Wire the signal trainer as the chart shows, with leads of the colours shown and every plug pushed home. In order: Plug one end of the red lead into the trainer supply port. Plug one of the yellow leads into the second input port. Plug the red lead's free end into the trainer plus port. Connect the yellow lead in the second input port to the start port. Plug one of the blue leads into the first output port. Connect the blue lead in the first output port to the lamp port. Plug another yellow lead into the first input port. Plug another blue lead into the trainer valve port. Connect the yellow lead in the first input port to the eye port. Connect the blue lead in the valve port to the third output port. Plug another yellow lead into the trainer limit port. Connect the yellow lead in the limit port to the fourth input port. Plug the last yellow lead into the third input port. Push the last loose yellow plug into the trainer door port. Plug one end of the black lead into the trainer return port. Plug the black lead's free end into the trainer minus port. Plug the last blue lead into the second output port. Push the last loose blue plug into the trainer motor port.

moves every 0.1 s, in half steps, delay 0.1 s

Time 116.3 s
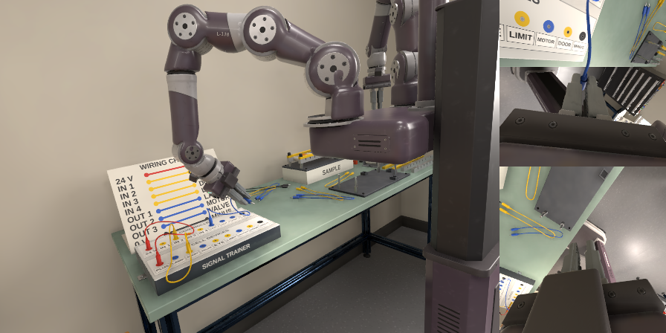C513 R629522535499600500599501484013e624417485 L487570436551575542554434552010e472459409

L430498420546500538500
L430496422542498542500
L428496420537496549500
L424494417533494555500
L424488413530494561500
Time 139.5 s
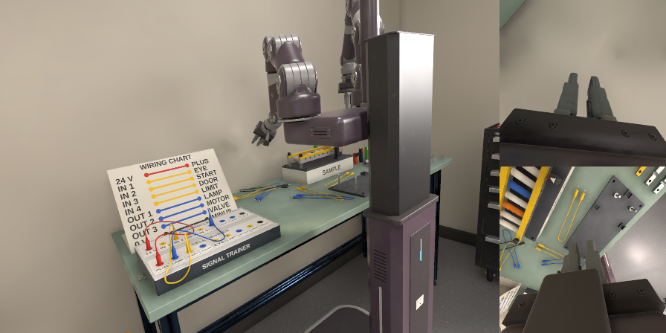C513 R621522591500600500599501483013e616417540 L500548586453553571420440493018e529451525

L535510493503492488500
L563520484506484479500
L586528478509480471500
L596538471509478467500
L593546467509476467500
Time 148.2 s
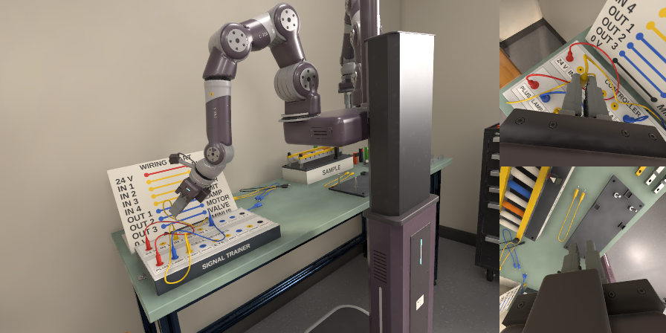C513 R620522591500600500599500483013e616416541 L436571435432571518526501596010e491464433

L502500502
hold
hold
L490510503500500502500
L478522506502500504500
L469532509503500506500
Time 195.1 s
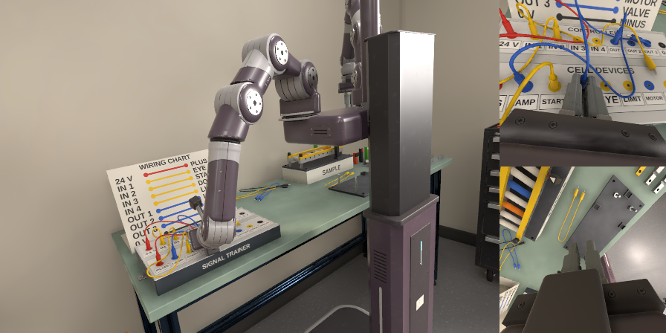C513 R621522591500600500599501483013e616415542 L454593428463551578591501542011e493501405

hold
hold
L500500500500500500500
hold
hold
hold
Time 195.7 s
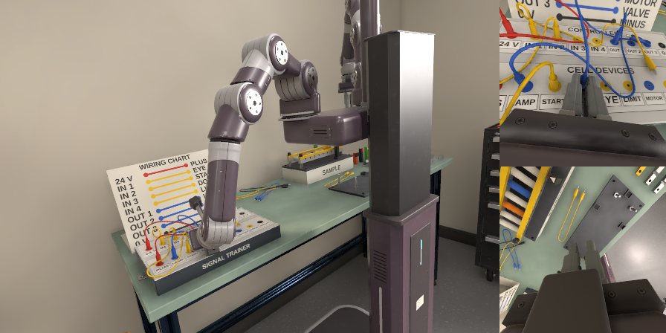C513 R621522591500600500599500483013e616415542 L454593428463551578591501542011e494501405

L500498500
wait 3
L500498500500500500510
L500498500500500500507
hold
L502500502
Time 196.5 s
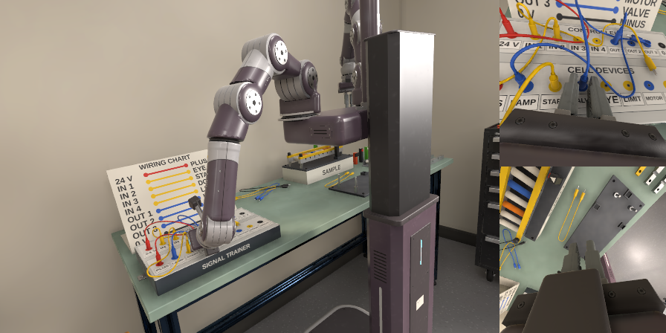C513 R620522591500600500599500483013e616415542 L454593428464551578591500542018e493501405

hold
L504494496
L507488489498500500500
L512470477
L517450468498500498503
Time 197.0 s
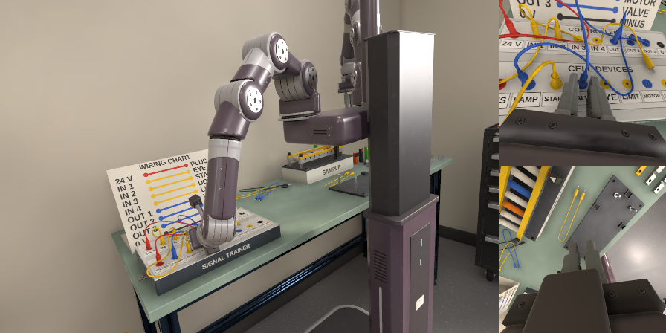C513 R620522591500600500599500483013e616415542 L455591426464552577591501542018e494500404

L513432465500498498500
L505424469504494500500
L474430480510484497500
L439444494516470495500
L414460502522460494500
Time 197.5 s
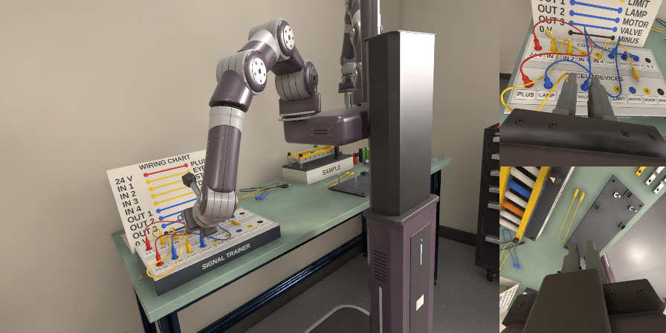C513 R621522591500600501599501483013e616415542 L453574419457550575586497551021e497486402

L400472505528456493500
L394476504531450493500
L392474500535446493500
L393476496539442492500
L397478492543442492500
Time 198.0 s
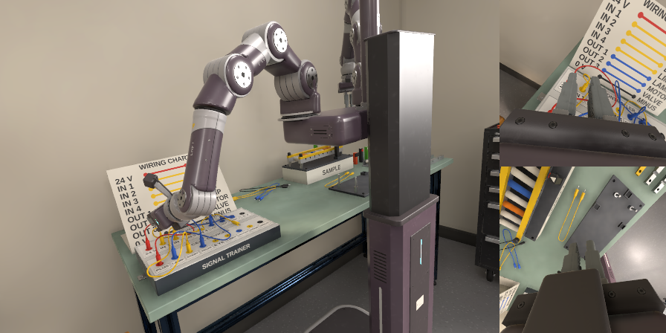C513 R620522591500600500599500483013e616415542 L422566419427534560551469580021e488487408

L404482487546442494500
L412484484546442496500
L422488481550444495500
L432492478552446497500
L441494475552446497500
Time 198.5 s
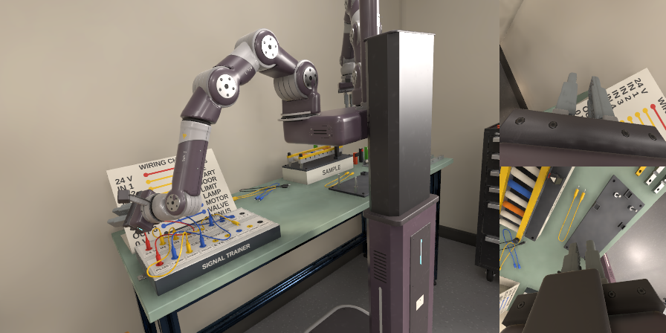C513 R620522591500600500599500483013e616415542 L399563414406519528508432572021e480491416

L449494475552446499500
L460496476554448501500
L468498477555448503500
L480498478555448505500
L490500477555448507500
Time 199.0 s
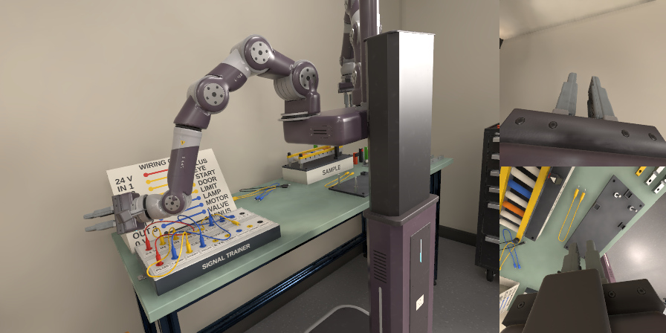C513 R620522591500600500599500483013e616415542 L388563408401514494485407533021e474493424

L498500480553450507500
L504500484551450509500
L515500489551450511500
L523502492551448513500
L532500495552446515500
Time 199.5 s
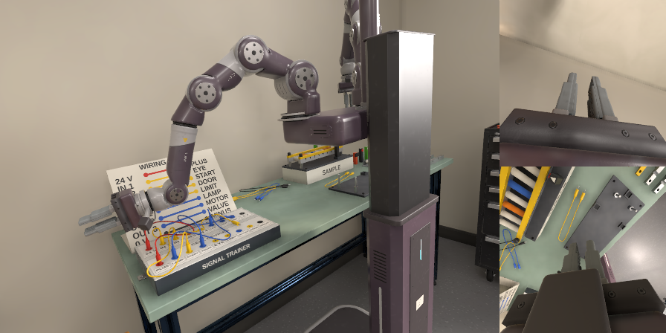C513 R620522591500600500599500483013e616415542 L389563403411518458491403479021e470491435

L540502500550446517500
L549502505548446520500
L557504511546444520500
L564504516544442522500
L569504524540442522500
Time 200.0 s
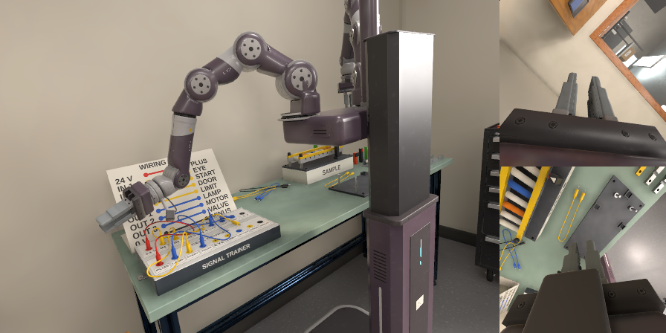C513 R620522591500600500599500483013e616415542 L401564404436530430527423442021e467485448

L575504531538440523500
L580504537536440525500
L586506544532438525500
L591506550530436525500
L594506558527436526500
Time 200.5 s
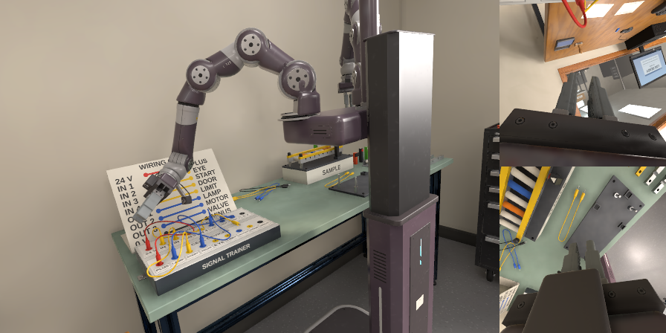C513 R620522591500600500599500483013e616415542 L422565414470545416573454449021e468477460

L596508563524434524500
L599510569520434524500
L597510573516434523500
L595512573514438521500
L587512572512442519500
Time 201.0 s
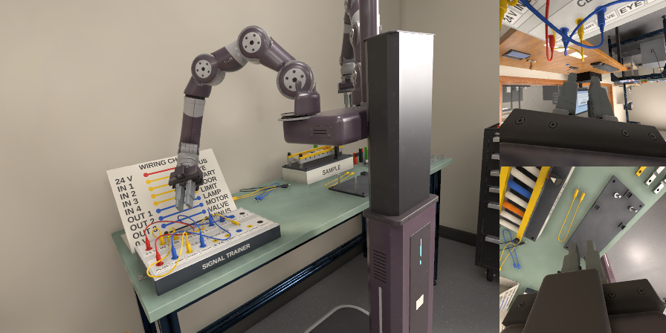C513 R620522591500600500599500483013e616415542 L449568434510560420599483499021e471471474

L585512574508442517500
L586512578505440516500
L582514581503440516500
L576518579503444514500
L560532561503456510500
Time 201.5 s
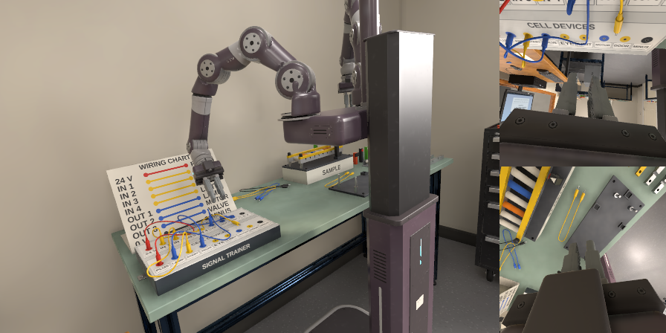C513 R620522591500600500599500483013e616415542 L469571453535566433590497544021e474470481

L540546538501472506500
Re502500500 L520548518500484502500e501544506
L509538505
L504522500
hold
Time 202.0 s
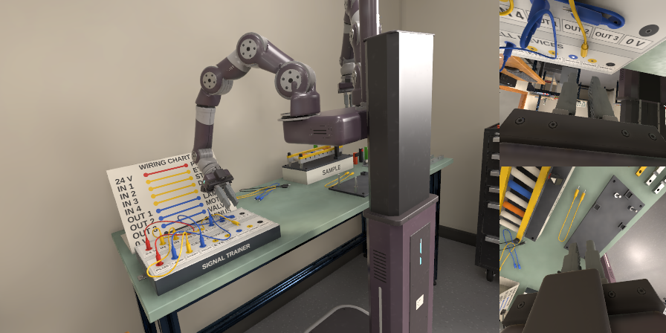C513 R620522591500600500599500483013e616415542 L476581461544567440580500560021e474478485

hold
hold
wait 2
L502498496
L501498494
hold
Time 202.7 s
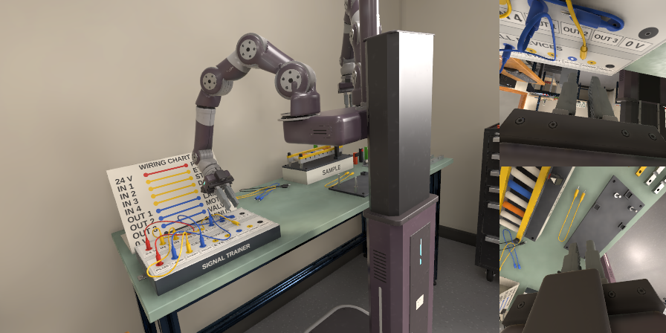C513 R620522591500600500599500483013e616415542 L476582461544567441580500560021e474479484

hold
hold
L503516494502496502500
L505534489506492503500
L505542487507492505500
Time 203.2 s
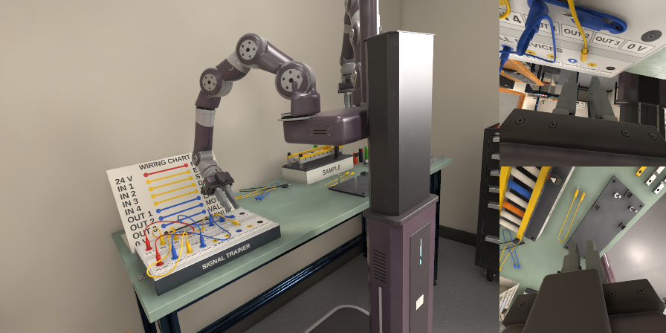C513 R620522591500600500599500483013e616415542 L476586460545569443578500562021e473481483

L503540488505494506500
L501532492502496502500
L502520498
L502510500
hold
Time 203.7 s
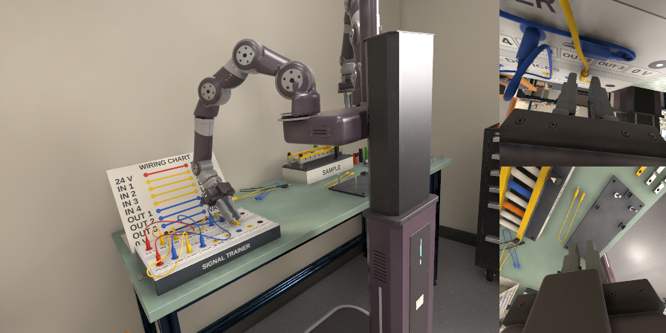C513 R620522591500600500599500483013e616415542 L477593458546571446576500565021e472488481

hold
hold
L502500498
L502504498
L502504500
L502504500500500502479
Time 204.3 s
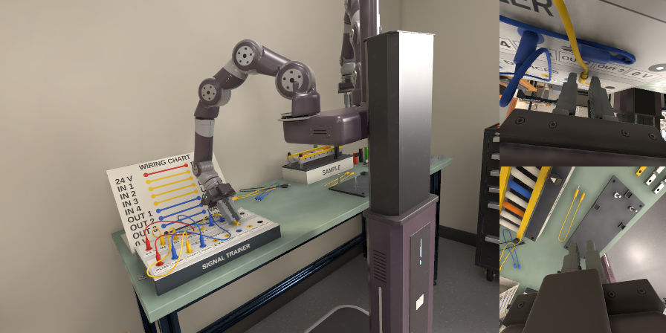C513 R620522591500600500599500483013e616415542 L477594458546571446576500565021e472488481

hold
hold
L502498498
hold
hold
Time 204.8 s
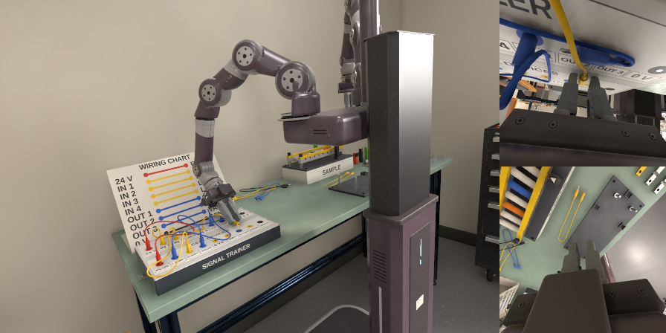C513 R620522591500600500599500483013e616415542 L477594458545571446576501565011e472488481

hold
hold
L502496498
L502484498
L500470498
L500448498502500500500
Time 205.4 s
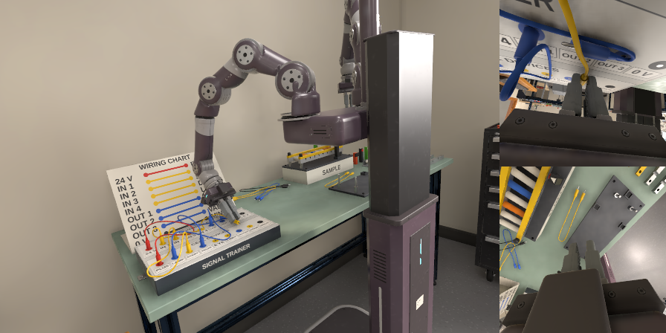C513 R620522591500600500599500483013e616415542 L477591458545571446576501565011e472485481

L499432494504500502500
L498426480515500511500
L499428464528500521500
L499444448541502532500
L500464438550504540500
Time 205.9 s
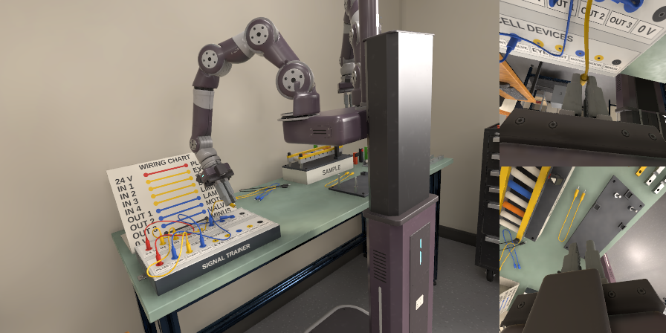C513 R620522591500600500599500483013e616415542 L476574451532587463577499564011e480458468

L498482436554504541500
L497492442552504537500
Re500502500 L496496458537502529500e487466403
L495496470522502520500
L496498478515502515500
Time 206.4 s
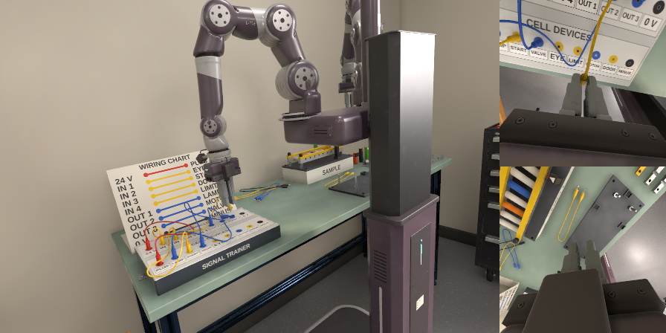C513 R621522591499600500599501483013e616415542 L475571438502600500579498561010e481445440

L498500480515500513500
L498500482517500512500
L500498482517502514500
L502494480520502516500
L499488468528502523500
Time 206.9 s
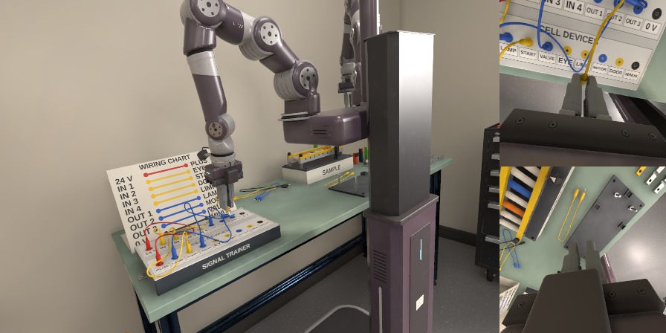C513 R620522591500600500599500483013e616415542 L475571434491599515580499560010e478445426

L498482454539502531500
L499480448548502536500
L501480446550504538500
L500492458543504532500
L498512480528502521500
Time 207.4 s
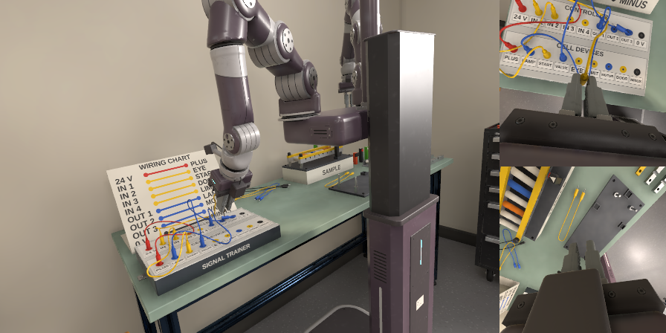C513 R621522590499600500599501483013e616415542 L474567421465579550582500558010e496451399

L492526499513500511500
L489530507505500506500
L491522507500500502500
L498508504
L502500502
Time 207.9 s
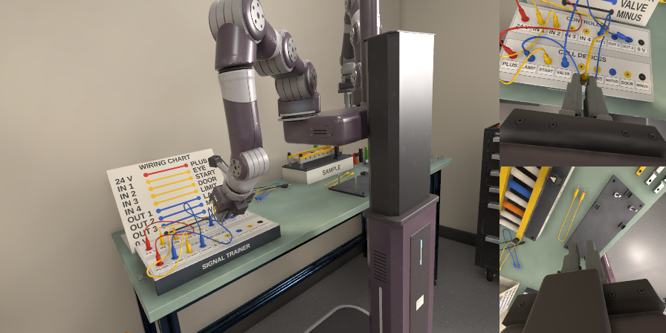C513 R620522591500600500599500483013e616415542 L472573421459570558582500557010e499463391

hold
hold
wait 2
L498500504
hold
L500498502
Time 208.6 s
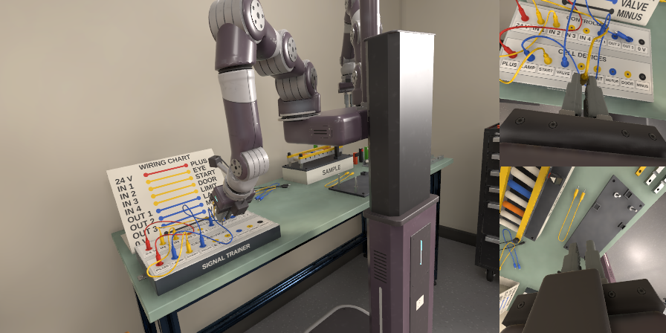C513 R621522591500600500599500483013e616415542 L472573421459571558582500557010e498463391

hold
hold
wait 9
L493510513
L483522528
L474534541502500502500
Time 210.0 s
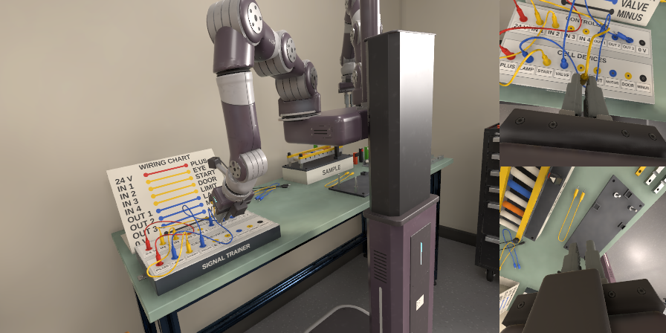C513 R621522590500600500599501483013e616415542 L471574423460571558582500557010e497464392

L468540545
L470544545502500504500
L475544538
L486536523500498502500
L495524509
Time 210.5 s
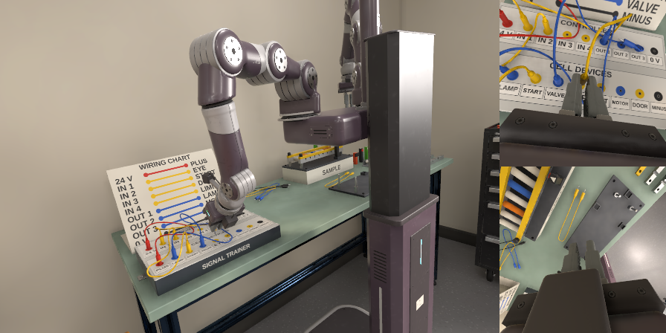C513 R620522591500600500599500483013e616415542 L463587434459569560582500557010e485478396

L500510502
L502502500
hold
hold
hold
